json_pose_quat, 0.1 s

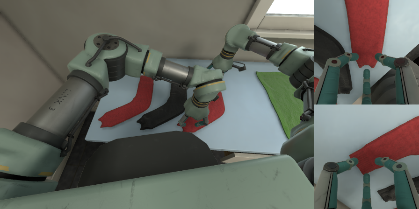R 550 -398 861, 0 0 -100, -31 95 1, 47, tips 0 -32 146, 27 15 146, -27 16 147. L 321 -192 861, 0 1 -100, -63 -78 0, 46, tips 0 31 147, 27 -15 147, -27 -15 147. Base. Head -8 56. Camera 97 -14 1362, 55 -8 -83, -14 -99 0
{"right": {"position": [0.550, -0.398, 0.861], "rotation": [0.001, 0.158, -0.988, -0.002], "gripper": 0.047, "thumb": [0.000, -0.032, 0.146], "index": [0.027, 0.015, 0.146], "middle": [-0.027, 0.016, 0.147]}, "left": {"position": [0.321, -0.192, 0.861], "rotation": [0.003, -0.942, 0.335, 0.002], "gripper": 0.046, "thumb": [0.000, 0.031, 0.147], "index": [0.027, -0.015, 0.147], "middle": [-0.027, -0.015, 0.147]}, "base": [0.000, 0.000, 0.000], "head": [-0.141, 0.978]}

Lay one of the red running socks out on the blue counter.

{"right": {"position": [0.550, -0.398, 0.834], "rotation": [0.000, 0.158, -0.987, -0.002], "gripper": 0.042, "thumb": [0.000, -0.028, 0.146], "index": [0.024, 0.013, 0.146], "middle": [-0.023, 0.013, 0.147]}, "left": {"position": [0.320, -0.192, 0.834], "gripper": 0.041, "thumb": [0.000, 0.026, 0.147], "index": [0.023, -0.013, 0.147], "middle": [-0.023, -0.013, 0.147]}, "head": [-0.143, 0.978]}
